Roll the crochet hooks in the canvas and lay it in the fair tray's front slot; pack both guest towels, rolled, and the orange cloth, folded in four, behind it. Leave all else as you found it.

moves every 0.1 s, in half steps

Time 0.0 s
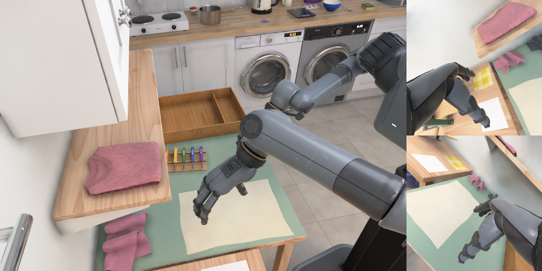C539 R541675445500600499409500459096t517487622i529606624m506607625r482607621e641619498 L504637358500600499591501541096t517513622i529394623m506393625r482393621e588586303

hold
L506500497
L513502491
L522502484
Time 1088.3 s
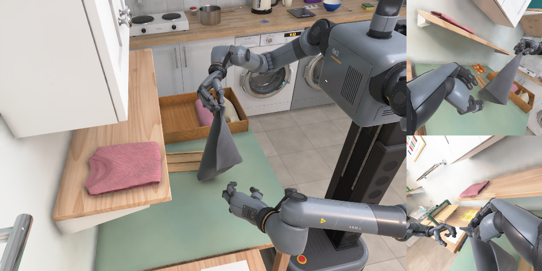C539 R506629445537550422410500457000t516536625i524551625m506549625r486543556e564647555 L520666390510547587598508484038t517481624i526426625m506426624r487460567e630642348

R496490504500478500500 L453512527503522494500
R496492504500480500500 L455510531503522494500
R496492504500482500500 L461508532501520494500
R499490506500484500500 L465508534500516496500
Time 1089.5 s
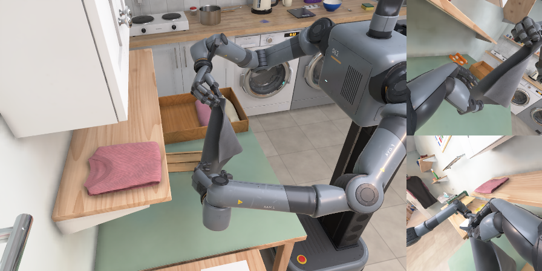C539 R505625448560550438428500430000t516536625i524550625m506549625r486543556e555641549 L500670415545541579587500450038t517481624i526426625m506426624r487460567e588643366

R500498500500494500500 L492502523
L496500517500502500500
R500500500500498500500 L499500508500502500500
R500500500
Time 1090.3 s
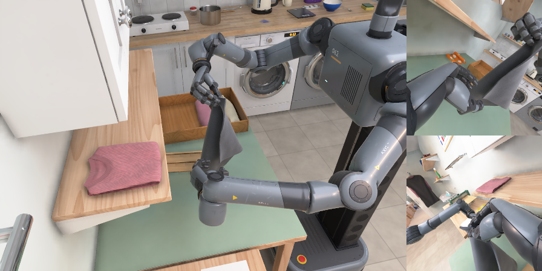C539 R505625448562550439430500428000t516536625i524550625m506549625r486543556e554641548 L499671418547541578586500448038t517481624i526426625m506426624r487460567e586643368

hold
hold
hold
hold
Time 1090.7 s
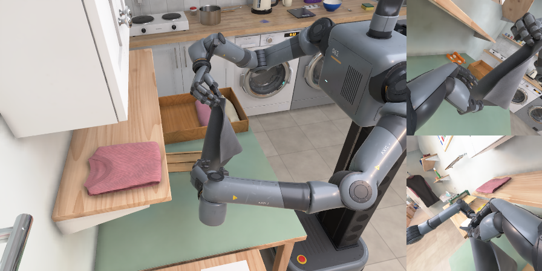C539 R505625448562550439430500428000t516536625i524550625m506549625r486543556e554641548 L499671418547541578586500448038t517481624i526426625m506426624r487460567e586643368

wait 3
L500500504502502500500
L501502510
L500502516500504500500
L502504520500506500500
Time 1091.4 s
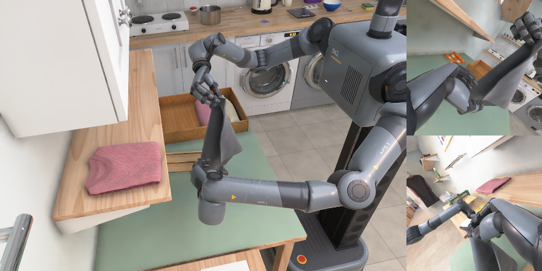C539 R505625448562550439430500428000t516536625i524550625m506549625r486543556e554641548 L500671419549540578585500447038t517481624i526426625m506426624r487460567e585643369

L504506524502508500500e487494509
L507508527502510498500
L509506527502510498500
L511506527502508500500
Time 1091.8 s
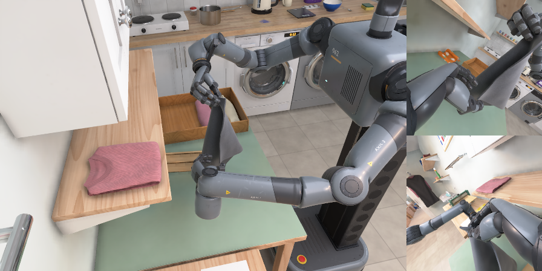C539 R505625448562550439430500428000t516536625i524550625m506549625r486543556e554641548 L501672425554539574581500441038t517481624i526426625m506426624r487460567e582642372

L513506525500506500500
L514506523500504500500
L518506522502502500500
L520506522502502500500
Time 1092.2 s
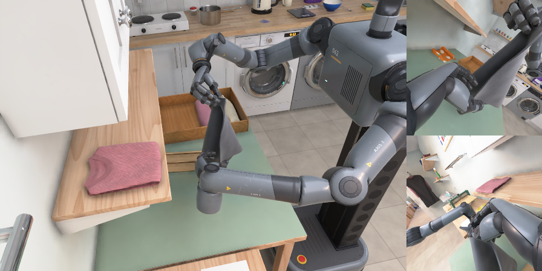C539 R505625448562550439430500428000t516536625i524550625m506549625r486543556e554641548 L504674430557538573579500438038t517481624i526426625m506426624r487460567e583645373

L520506518502502498500
L516502514500502498500
L513502511500502500500
L509502507
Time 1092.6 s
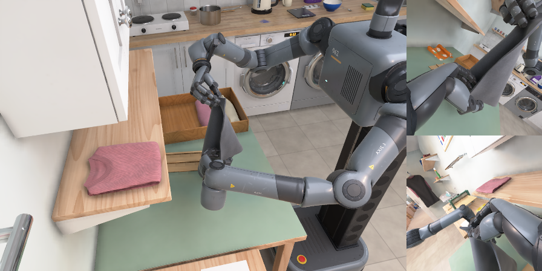C539 R505625448562550439430500428000t516536625i524550625m506549625r486543556e554641548 L508675434558537572578500437038t517481624i526426625m506426624r487460567e586647372

L504502504
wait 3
Lt500498500m500501500
Lt501492499i500503500m500503500r500500498
Lt500498500i500501500m500501500r500500499
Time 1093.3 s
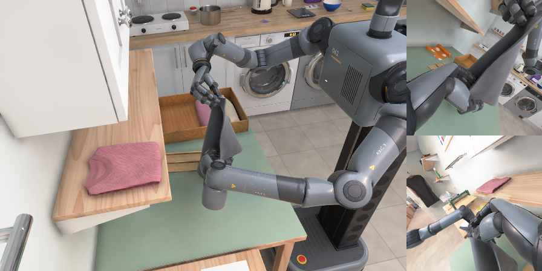C539 R505625448562550439430500428000t516536625i524550625m506549625r486543556e554641548 L508675434558537572578500437035t517478624i526427625m506427624r487460567e586647372

Lt500492498i500504499m500504499r500500498
Lt499500500i500502500m500502500r500500501
Lt500498500r500500501
Lt501493499i500504500m500504499r500500499
Lt500501500i500501500m500501500r500500501
Lt500496500i500503500m500503500r500500499
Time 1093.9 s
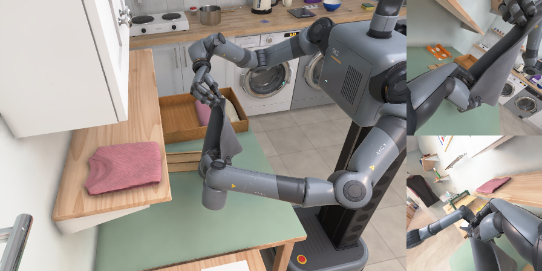C539 R505625448562550439430500428000t516536625i524550625m506549625r486543556e554641548 L508675434558537572578500437024t517472623i525432624m506432624r487460566e586647372

Lt499502501i500501500m500500501r500500501
Lt500498500i500502500m500501500
Lt501491498i500505499m500505499r500500498
Lt500501500i500499500m500501500r500500501
Lt500497500i500501500m500502500r500500499
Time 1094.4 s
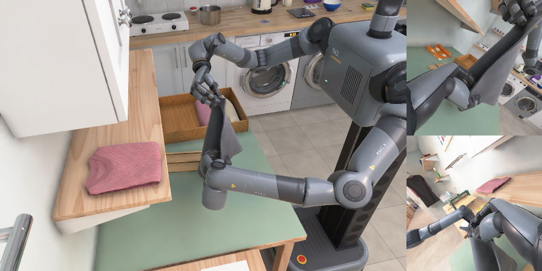C539 R505625448562550439430500428000t516536625i524550625m506549625r486543556e554641548 L508675434558537572578500437017t517468622i525434624m506435624r487460566e586647372

Lt499504502i500500501m500500501r500500501
Lt500498500i500502500m500502500
Lt500501500i500501500
Lt500497500i500501500
Lt500493498i500503499m500503499r500500498
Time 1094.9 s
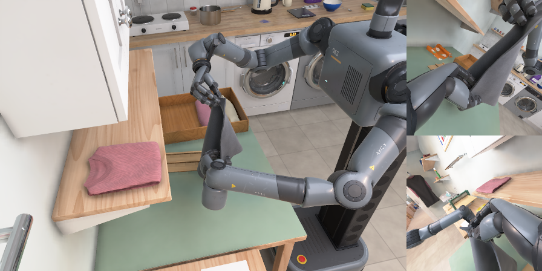C539 R505625448562550439430500428000t516536625i524550625m506549625r486543556e554641548 L508675434558537572578500437015t517468623i525436624m506437624r487460566e586647372

Lt500498500i500504500m500504500r500500501
Lt500498500i500502500m500501500r500500501
Lt501493498i500504499m500503499r500499498
Lt500503500i500499500m500499500r500499500
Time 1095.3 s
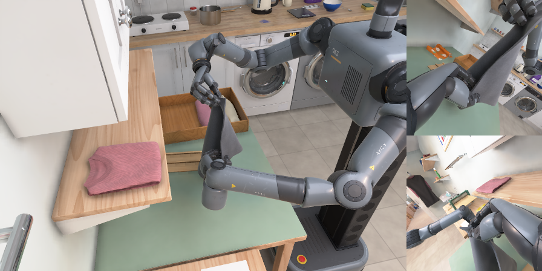C539 R505625448562550439430500428000t516536625i524550625m506549625r486543556e554641548 L508675434558537572578500437005t517462622i525440624m506440623r487459565e586647372

Lt500498499i500502499m500503499r500500499
Lt501493498i500505499m500505499r500500498
Lt502486495i499507498m500507497r500500497
Lt499505502i500498501m500498501r500500502
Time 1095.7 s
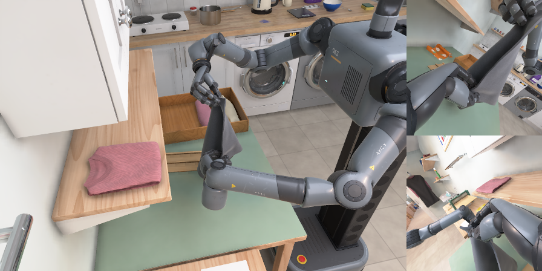C539 R505625448562550439430500428000t516536625i524550625m506549625r486543556e554641548 L508675434558537572578500437001t517461621i525442623m506444622r487459563e586647372

Lt500502501i500498501m500498501
Lt501496499i500502500m500502500r500501500
Lt501489496i500505498m500505498r500500497
Lt501487496i499507498m500507498
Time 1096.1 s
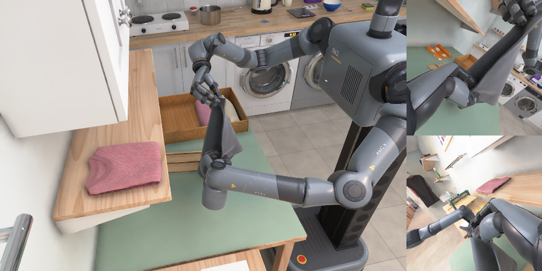C539 R505625448562550439430500428000t516536625i524550625m506549625r486543556e554641548 L508675434558537572578500437001t517461622i525442624m506444623r487460564e586647372

Lt501487496r500500497
Lm500505498r500500497
Lt502487495i499508497m500506497
Lt502486495r500500497
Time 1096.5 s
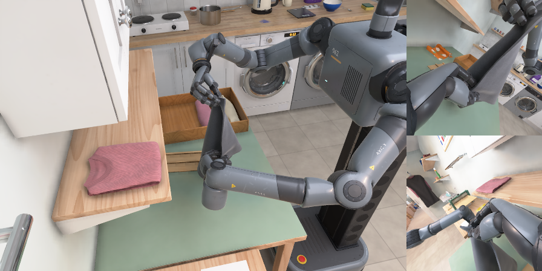C539 R505625448562550439430500428000t516536625i524550625m506549625r486543556e554641548 L508675434558537572578500437000t517460622i525441624m506445623r487460560e586647372

hold
Lr500499497
hold
hold
Lm500507497r500499499
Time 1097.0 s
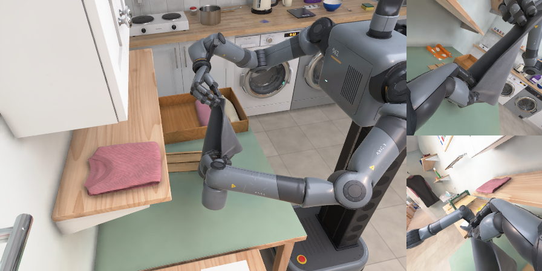C539 R505625448562550439430500428000t516536625i524550625m506549625r486543556e554641548 L508675434558537572578500437000t517460622i525441624m506445623r487459557e586647372

hold
Lr500499499
hold
hold
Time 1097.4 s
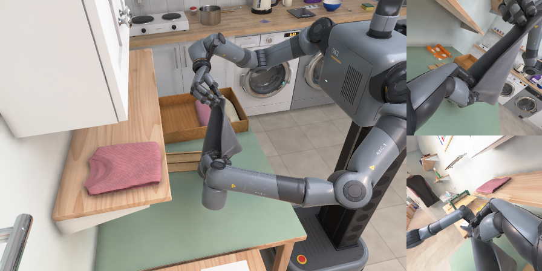C539 R505625448562550439430500428000t516536625i524550625m506549625r486543556e554641548 L508675434558537572578500437000t517460622i525441624m506445623r486457556e586647372

R500500500500502500500 L501498494498500500500
R498500500 L501494488496498500500
R496500498498504500500 L498492484494494503500
R496500498498504500500 L498490478492492503500
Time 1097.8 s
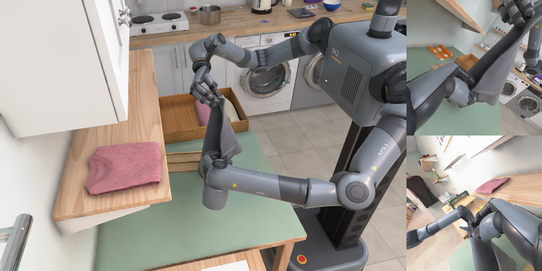C539 R504625448561550439429500429000t516536625i524550625m506549625r486543556e555641548 L508674432557539572579499438000t517460622i525441624m506445623r486457556e588647370

R494502499498506500500 L499488472490490503500
R492502499498508500500 L499484468488488505500
R492502497498510500500 L496480464486486505500i499509497
R492502497496510500500 L496478458484486506500
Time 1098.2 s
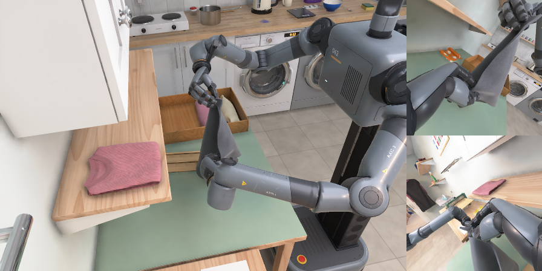C539 R502625448557549434425498434000t516536625i524551625m506549625r486543556e556642549 L507671425548548573584497446000t517460622i525441624m506445623r486457556e593645364

R490502497496510500500 L496476458483486508500
R490502497496512500500 L496476460483484508500
R490504497498512500500 L496474462483484506500e526474463
R490502497498510500500 L498472462484484506500
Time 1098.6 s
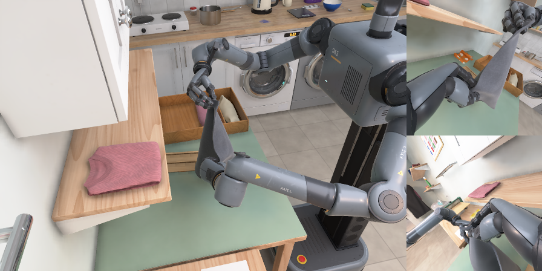C539 R499626447551547428420496441000t516536625i524551625m506549625r486543556e557644549 L506666416537560571590495457000t517460622i525442624m506445623r486457556e598640356

R488502497496510500500 L496472462484486506500
R489502495496510500500 L496472464483486506500
R489502495496512500500 L494468466483484508500
R490502497496512500500 L497468468483484508500
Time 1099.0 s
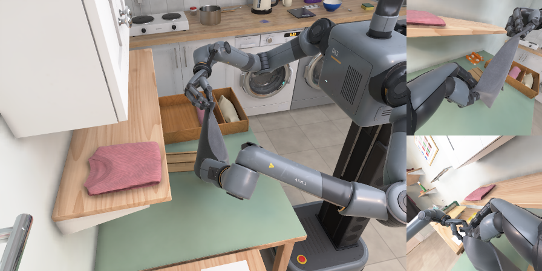C539 R497626445545545423415495447000t516536625i524551625m506549625r486543556e558645549 L504660408525570566595495469000t516460622i525442624m506445623r486457556e603635350

R490504497496510498500 L497466470483484506500
R490504497498510500500 L495466472484484506500
R488504497498512500500 L493464475484484506500
R490502497496512500500 L493464475483484506500
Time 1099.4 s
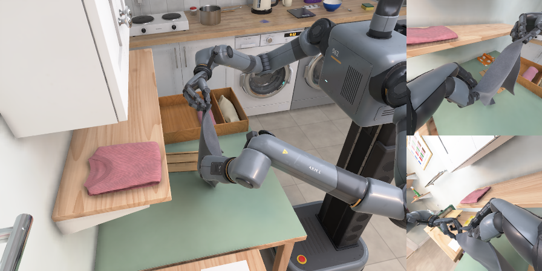C539 R494627445539543419411494455000t516536625i524551625m506549625r486543556e560647549 L503653401514579560598496481000t516460622i525442624m506445623r486457556e607629346

R491502495496510500500 L494462477483486508500
R489502495496510500500 L494460479483486508500
R490504497496512500500 L492460481483484506500
R490504497498512500500 L492460483483484506500
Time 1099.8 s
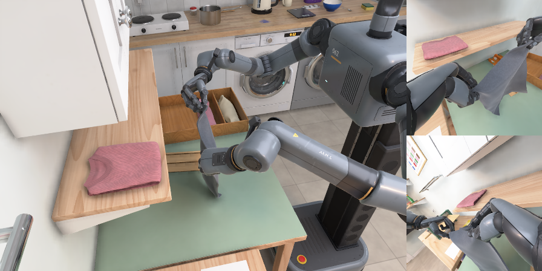C539 R491628444531541414408492462000t516536624i524551625m506549625r486543556e561649549 L501644396503587549600500493000t516460622i525442624m506445624r486457556e608623343

R490502497498510498500 L492460485484484506500
R490502497496510500500 L490458485484484506500
R490504497496510500500 L491462489484486506500
R492502497498508500500e504502500 L493468489486488505500
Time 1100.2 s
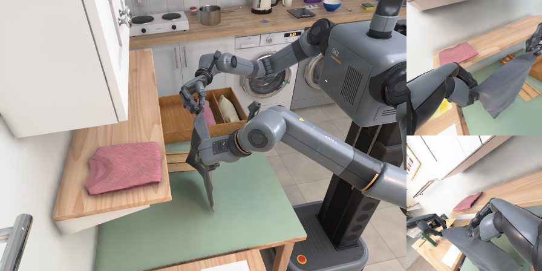C539 R489628443525539411405491470000t516536624i524551625m506549625r486543556e562650548 L499636392494592538600504505000t516459622i525442624m506445624r486457556e607618342

R494502497498508500500 L495474492488490505500
R494500499498506500500 L495478494490492503500
R496502498498504500500 L498482496494494503500
L498488498496496502500
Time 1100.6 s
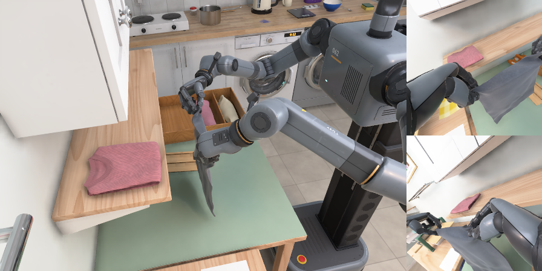C539 R487629442521538410404491474000t516536624i524551625m506549626r486543556e563651547 L497631391489594531599508511000t516459622i525442624m506445624r486457556e606616342

R500500500500502500500
R500498500 L500498500498500500500
hold
hold
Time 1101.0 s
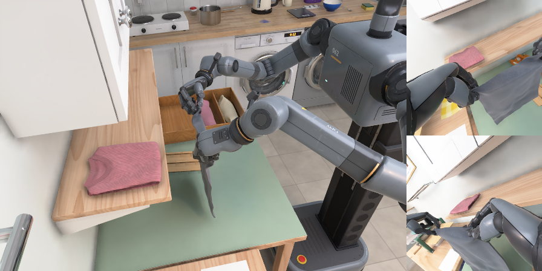C539 R487629442520538410404491475000t516536624i524551625m506549626r486543556e563651547 L497630390488595530599508512000t516459622i525442624m506445624r486457556e606615342

hold
hold
hold
hold
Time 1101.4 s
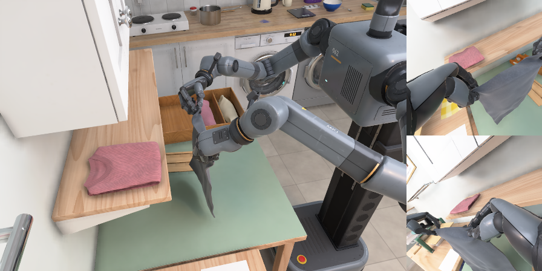C539 R487629442520538410404491475000t516536624i524551625m506549626r486543556e563651547 L497630390488595530599508512000t516459622i525442624m506445624r486457556e606615342

hold
hold
hold
hold
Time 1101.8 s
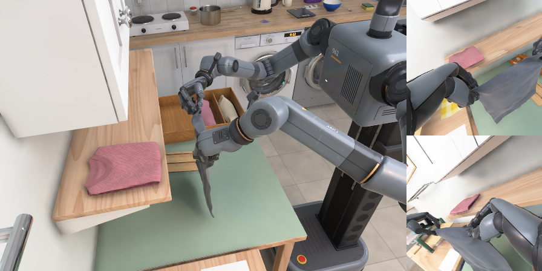C539 R487629442520538410404491475000t516536624i524551625m506549626r486543556e563651547 L497630390488595530599508512000t516459622i525442624m506445624r486457556e606615342

hold
hold
hold
hold
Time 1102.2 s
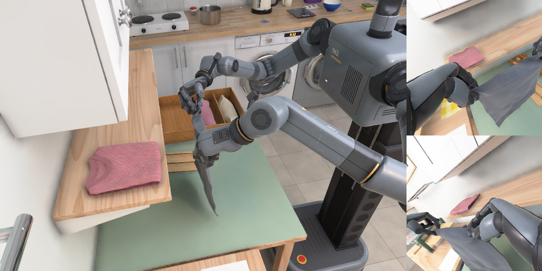C539 R487629442520538410404491475000t516536624i524551625m506549626r486543556e563651547 L497630390488595530599508512000t516459622i525442624m506445624r486457556e606615342

hold
hold
hold
hold
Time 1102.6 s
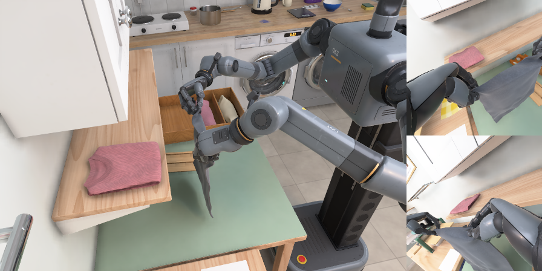C539 R487629442520538410404491475000t516536624i524551625m506549626r486543556e563651547 L497630390488595530599508512000t516459622i525442624m506445624r486457556e606615342

hold
hold
hold
hold
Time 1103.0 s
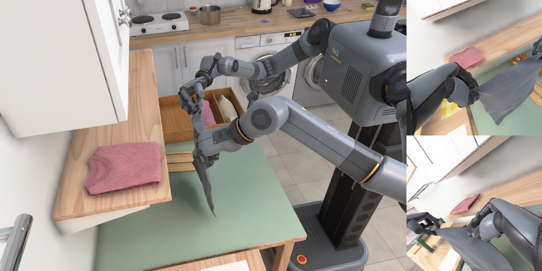C539 R487629442520538410404491475000t516536624i524551625m506549626r486543556e563651547 L497630390488595530599508512000t516459622i525442624m506445624r486457556e606615342

hold
hold
hold
hold
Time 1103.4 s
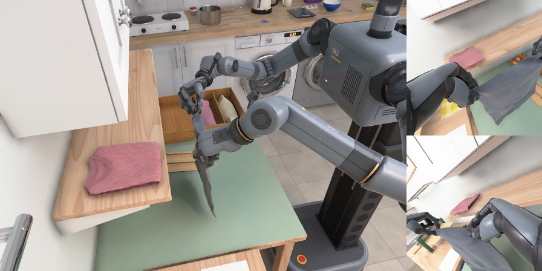C539 R487629442520538410404491475000t516536624i524551625m506549626r486543556e563651547 L497630390488595530599508512000t516459622i525442624m506445624r486457556e606615342

hold
hold
R500500500
R498502498 L498500498
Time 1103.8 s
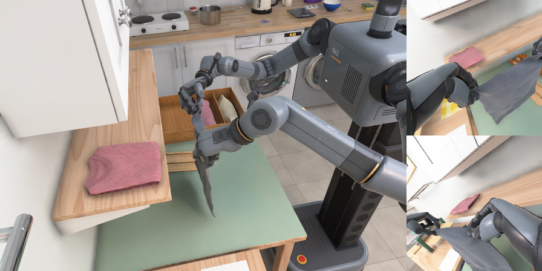C539 R487629442520538410404491475000t516536624i524551625m506549626r486543556e563651547 L497630390488595530599508512000t516459622i525442624m506445624r486457556e606615342

R496502498 L496500498
R494504497 L492500497
R491506495 L489500495500498500500
R489508493500502500500 L489500495
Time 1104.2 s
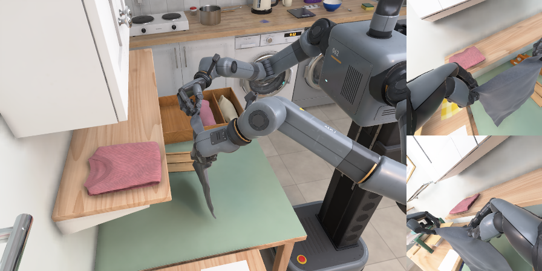C539 R486630441520538410404491475000t516536624i524551625m506549626r486543556e562651546 L496630390488595530599508512000t516459622i525442624m506445624r486457556e605615342

R487510491 L487500493
R487514491 L485500492498498500500
R485516492500502500500 L485500492
R485516493 L485502493500498500500
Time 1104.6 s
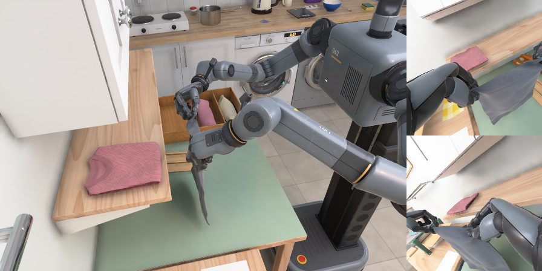C539 R482633439519538409403491476000t516536624i524551625m506549626r486543556e561651544 L492630388488595529599508513000t516459622i525442624m506445624r486457556e602616343

R489516493500502500500 L487502495500498500500
R491516493 L490500497
R491516495500502500500 L491502495498498500500
R496518498
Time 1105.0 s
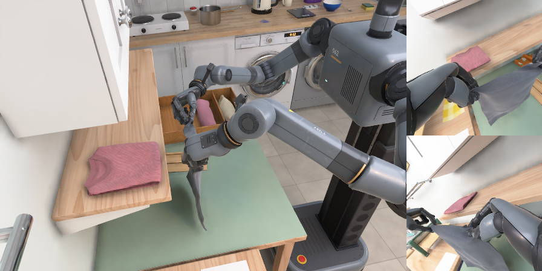C539 R480636438518537409403491477000t516536624i524551625m506549626r486543556e561652542 L490631387488595528599508514000t516459622i525442624m506445624r486457556e600616344

R498520498500502500500 L498504498500498500500
R500518500 L498508500
R500518500 L500514500
R500522500 L502520500
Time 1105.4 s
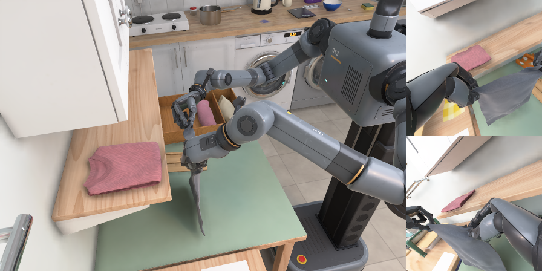C539 R479640438517537409403491478000t516536624i524551625m506549626r486543556e562653541 L489633387488595528598508515000t516459622i525442624m506445624r486457556e601617344

R500522500 L500524502
R500522502 L500524502
R502520502 L502522500
R508518501 L510518501498500502500e514500495
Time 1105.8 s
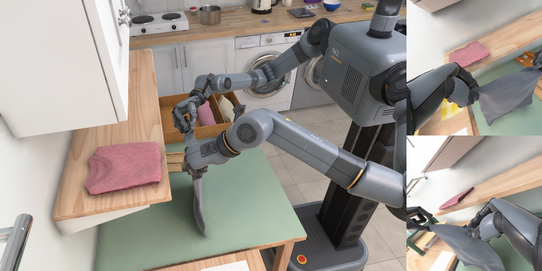C539 R480645438517537409403491478000t516536624i524551625m506549626r486543556e564655541 L489638387488595528599508515000t516459622i525442624m506445624r486457556e602619344

R516516502 L517516504498500504500
R525514505 L525516505
R531516507 L531514505500500502500
R533516507 L535516504500500502500
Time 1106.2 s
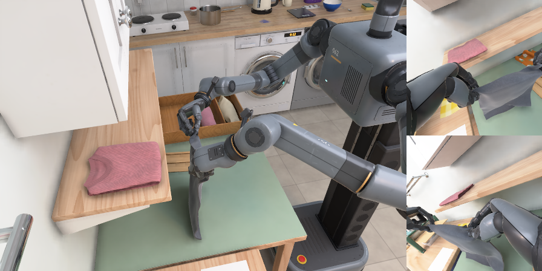C539 R484649439517537409403491478000t516536624i524551625m506549626r486543556e568657543 L494642388486595527598510515000t516459622i525442624m506445624r486457556e607619342

R533516507 L535518506500500502500
R529516505 L531518507500500502500
R527518505 L529518505500500502500
R527520505 L527520505500500502500
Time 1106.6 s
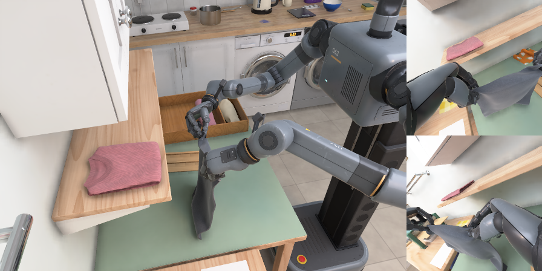C539 R491653440517537409403491478000t516536624i524551625m506549626r486543556e574660546 L501646389484595528598512515000t516459622i525442624m506445624r486457556e614620341

R525522505502500502500 L527524505498500502500
R525522505 L527524505498500504500
R524522503502500502500 L527524505
R524522503 L527524505500500502500
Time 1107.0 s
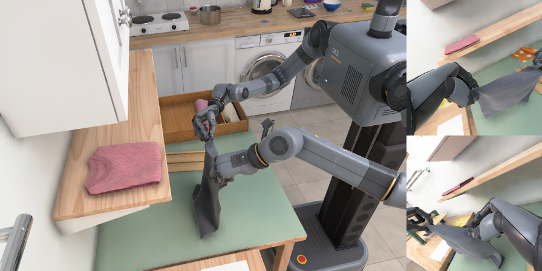C539 R496658441516539409403490478000t516536624i524551625m506549626r486543556e579662547 L507651390482595527598515515000t516459622i525442624m506445624r486457556e621622340

R525522505 L529526505500500502500
R527524505502500502500 L529526505500500504500
R527524505 L529526505
R527522505502500502500 L529526505500500504500
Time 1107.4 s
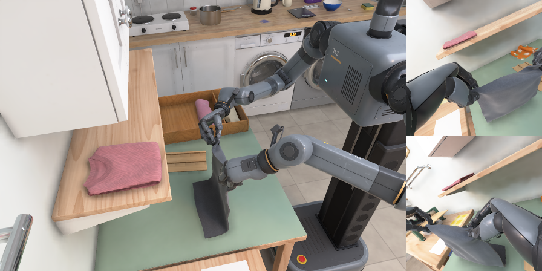C539 R502663442516540410403489478000t516536624i524551625m506549626r486543556e585664549 L513657391480594527597517515000t516459622i525442624m506445624r486457556e628623340

R527524505 L529526505498500504500e530504501
R526524503502500502500 L529528507e530506501
R527524505502500502500 L531528507500500502500e532508503
R527524505502500502500 L531528505500500504500e535510504
